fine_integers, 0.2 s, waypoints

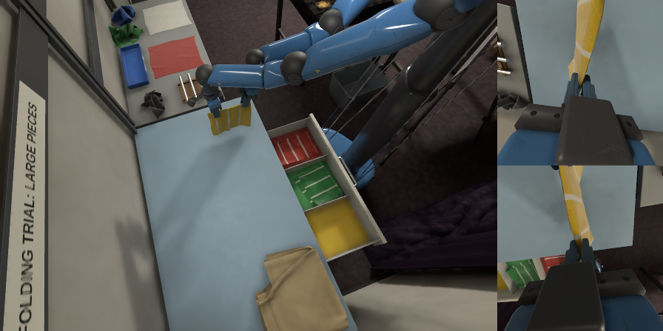R 570 170 977, 20 15 -97, 57 -82 -1, 11. L 681 250 973, 0 0 -100, -57 82 0, 10. Base. Camera 360 827 1826, 13 -39 -91, -97 -23 -4
56991,17025,97667,-29035,-9004,-3647,1057,68125,24953,97316,-9318,29978,44,1018,0,0,0

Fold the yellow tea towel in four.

56962,17016,97723,-29040,-9018,-3659,571,68110,24943,97390,-9334,29979,51,597,0,4,-3
